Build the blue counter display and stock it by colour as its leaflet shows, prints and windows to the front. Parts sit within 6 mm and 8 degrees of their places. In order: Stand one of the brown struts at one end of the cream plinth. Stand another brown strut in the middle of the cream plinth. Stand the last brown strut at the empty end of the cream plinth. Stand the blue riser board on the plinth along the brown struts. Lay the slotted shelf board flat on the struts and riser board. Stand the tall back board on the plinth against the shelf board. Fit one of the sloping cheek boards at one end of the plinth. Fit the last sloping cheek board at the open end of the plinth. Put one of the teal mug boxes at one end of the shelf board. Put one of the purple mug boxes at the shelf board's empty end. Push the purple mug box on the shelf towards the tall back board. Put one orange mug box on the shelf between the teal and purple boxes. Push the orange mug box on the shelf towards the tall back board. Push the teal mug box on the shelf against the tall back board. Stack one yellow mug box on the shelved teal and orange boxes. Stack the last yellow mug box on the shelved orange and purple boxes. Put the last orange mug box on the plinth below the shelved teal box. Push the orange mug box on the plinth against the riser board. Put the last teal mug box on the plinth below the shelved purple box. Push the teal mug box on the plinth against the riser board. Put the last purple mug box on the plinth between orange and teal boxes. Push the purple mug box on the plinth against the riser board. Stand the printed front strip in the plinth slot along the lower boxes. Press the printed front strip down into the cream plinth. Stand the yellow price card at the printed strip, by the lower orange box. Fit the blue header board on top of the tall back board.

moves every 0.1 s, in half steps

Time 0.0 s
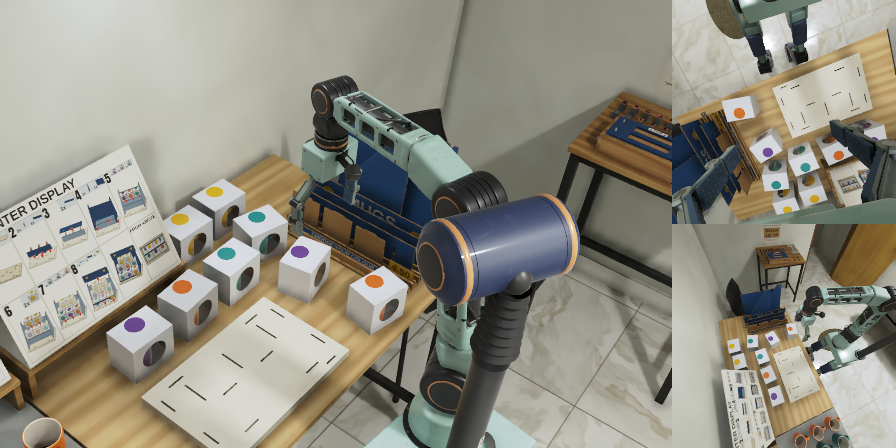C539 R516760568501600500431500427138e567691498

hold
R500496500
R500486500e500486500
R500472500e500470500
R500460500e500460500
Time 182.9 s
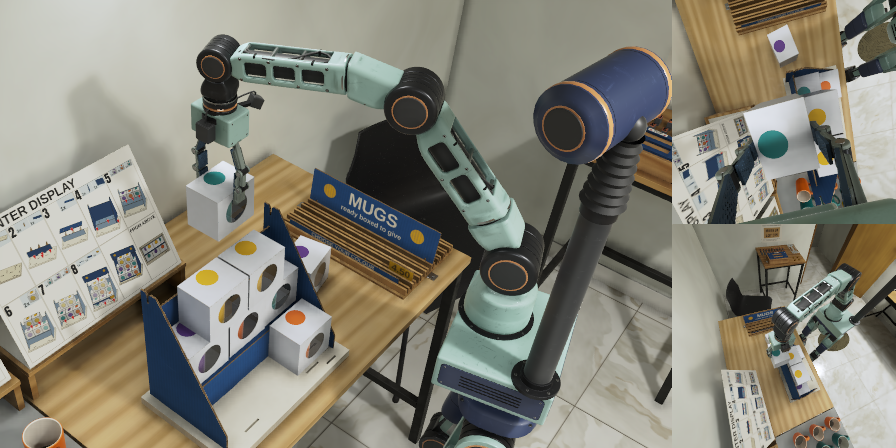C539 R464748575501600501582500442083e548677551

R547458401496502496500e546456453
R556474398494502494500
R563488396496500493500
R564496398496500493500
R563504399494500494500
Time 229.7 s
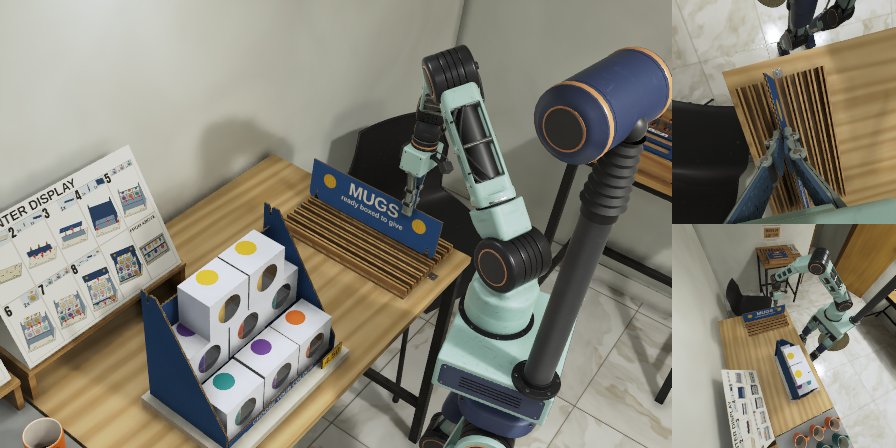C539 R573812648495600494442492419003e569685589

R457424475501482501500
R435414461503472500500
R420412453503466500500
R413412448501464501500
R413416448503464503500
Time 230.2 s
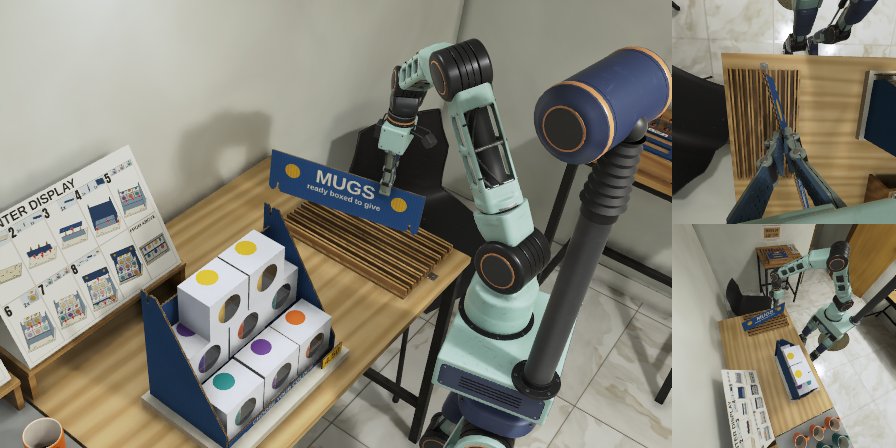C539 R553788637496600496467495406003e569672570

R413418448504464501500
R412418447504464501500
R410418448504464501500
R410416448504464501500
R412418447504464501500
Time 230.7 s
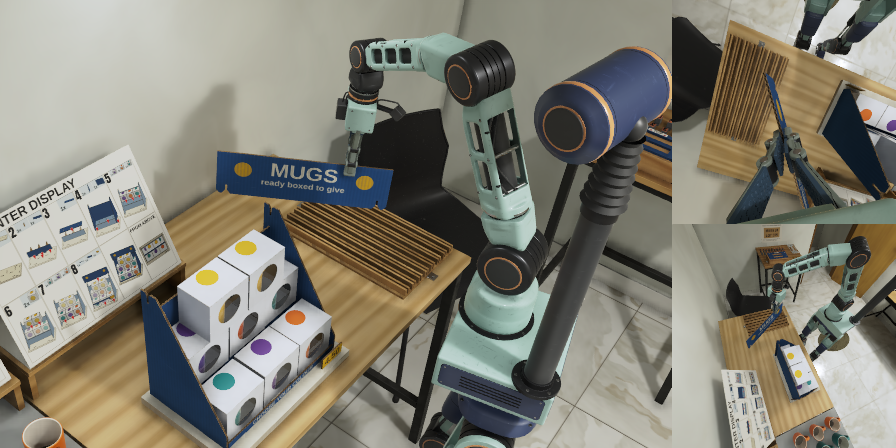C539 R529765623496600500502500400003e574664554

R412418447506464503500
R412420447506464503500
R413420446504464501500
R410420443504462501500
R413428437504462499500
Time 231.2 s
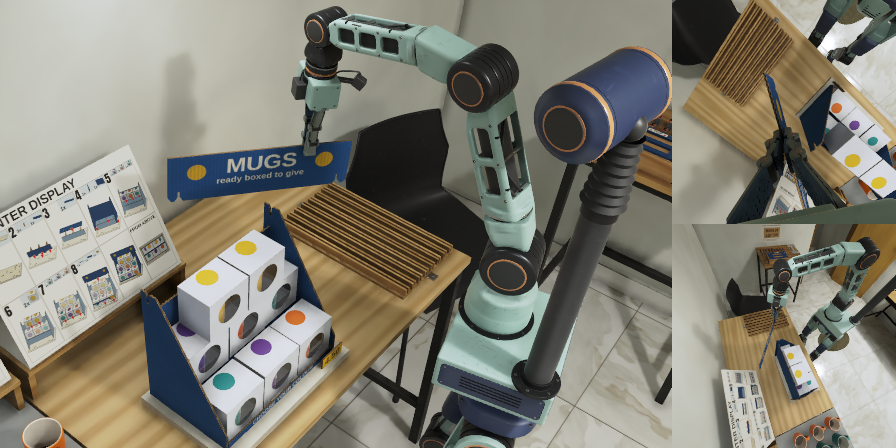C539 R505743608495600503536505407003e574662548

R416436429504460499500
R416448414503456497500
R423462404500456494500e459514482
R427478397499456493500
R436494400496458493500
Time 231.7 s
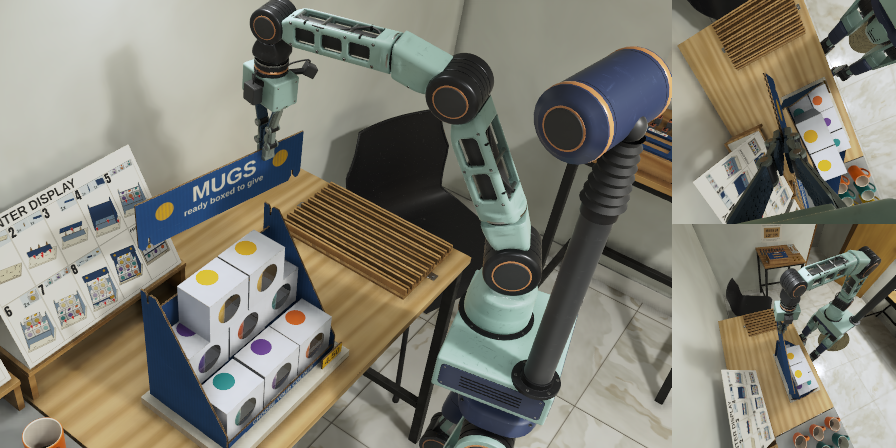C539 R483732583499600503571503429003e564666543

R453514420496468493500
R467528445497478497500
R481534473497488500500
R494532492
R501520501
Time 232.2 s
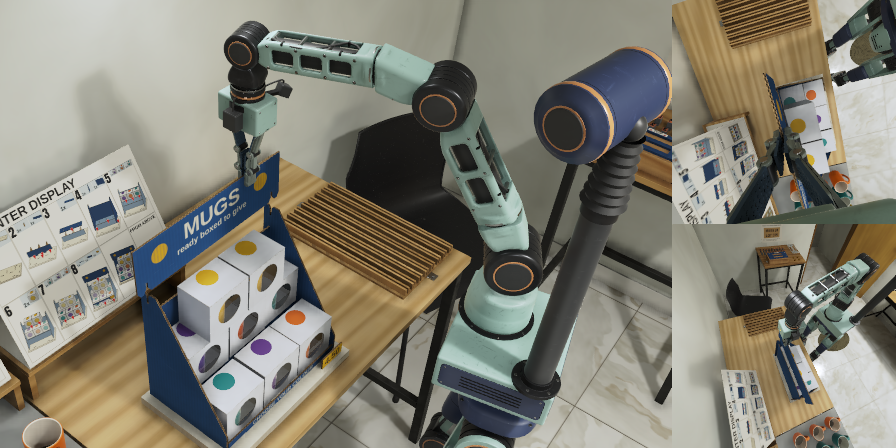C539 R477739573502600501580500440003e558669541

hold
hold
hold
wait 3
R501502501
R501506504499500501500
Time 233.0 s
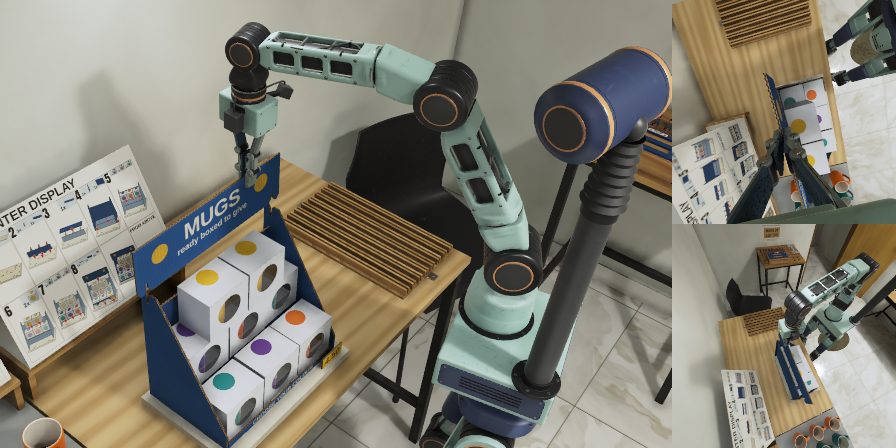C539 R477740573501600501580500440003e559668541

R500508506
R500508506499500501500
R501510504
R503510503499500501500
R501510501
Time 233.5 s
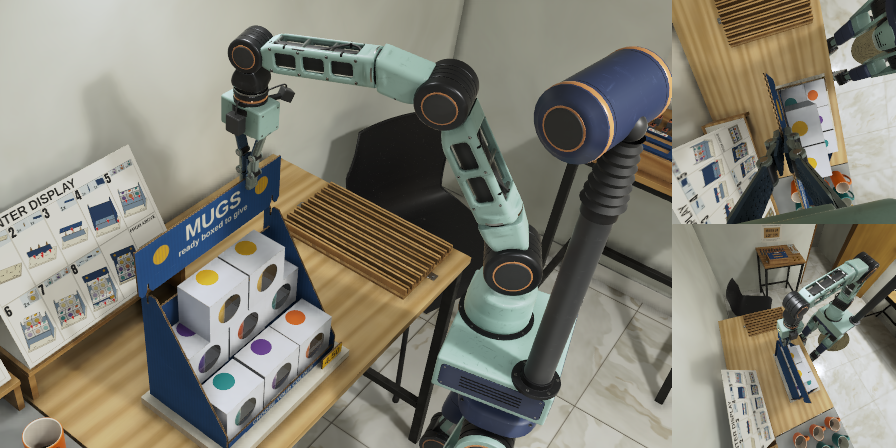C539 R478742574500600500580500440003e559668542

R500510500
R499512499
R500512500
R500510500
R500510500
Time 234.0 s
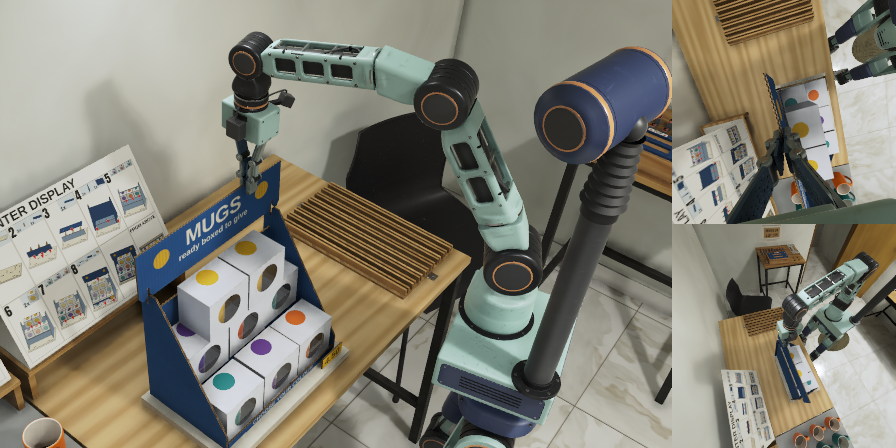C539 R478745574500600500580500440003e559668542

R500512500
R500512500
R500510500
R500510500
R500512500
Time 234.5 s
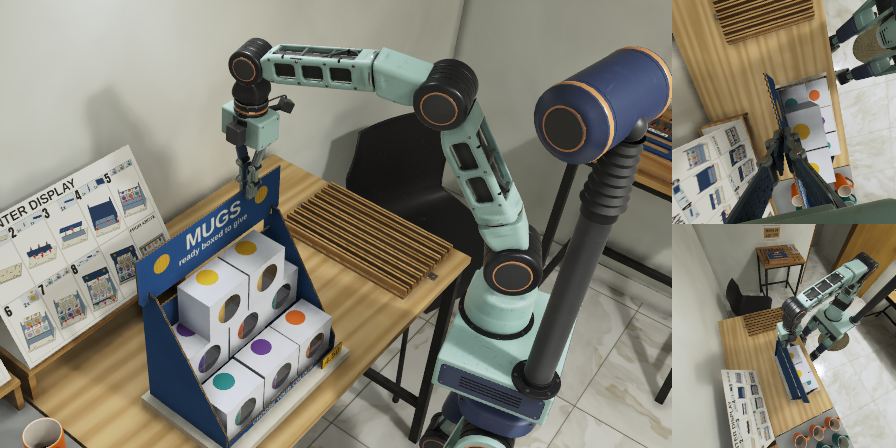C539 R478748574500600500580500440003e559668542

R500512500
R500510500
R500510500
R500510500
R500512500
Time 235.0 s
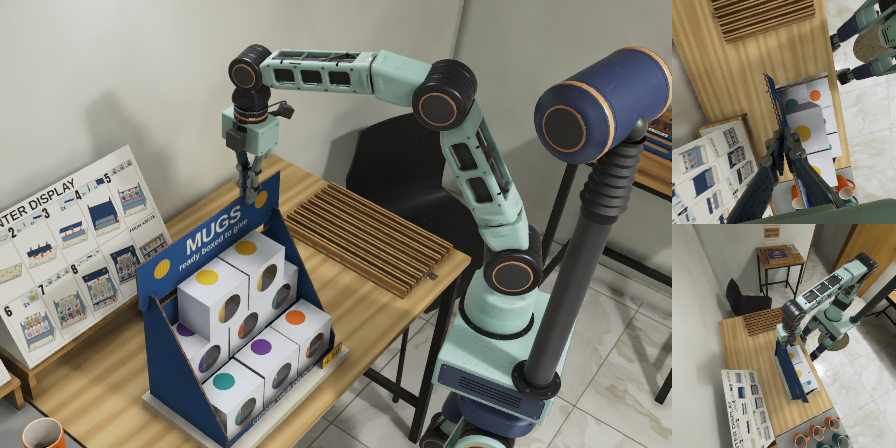C539 R478752574500600500580500440003e558669542

R500512500
R500510500
R500510500
R500512500
R500510500
